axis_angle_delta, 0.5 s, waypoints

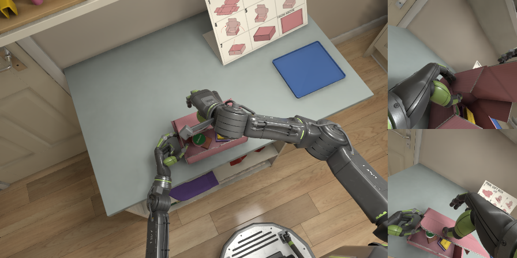R 580 62 1100, 14 16 -98, 99 -5 14, 59, tips 15 10 124, 24 84 126, 7 84 126, -10 40 66, -21 39 60. L 589 139 940, 34 -94 -1, -93 -34 -15, 38, tips 20 -20 125, 24 -73 125, 7 -73 125, -10 -40 66, -21 -39 60. Base. Camera 227 152 1867, 38 -8 -92, -40 -91 -9

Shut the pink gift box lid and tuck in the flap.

right position: -2.7 0.2 -3.2; rotation: -0.13 -0.99 -0.02 1.3; gripper: 6.1; thumb: 0.0 -0.2 0.0; index: 0.0 0.0 0.0; middle: 0.0 0.0 0.0; ring: 0.0 0.0 0.0; little: 0.0 0.0 0.0
left position: 0.1 -0.1 -0.6; rotation: 0.79 0.46 0.41 0.4; gripper: 3.6; thumb: -0.7 -0.3 -0.1; index: 0.0 0.1 0.0; middle: -0.1 0.1 0.1; ring: 0.0 0.0 0.0; little: 0.0 0.0 0.0
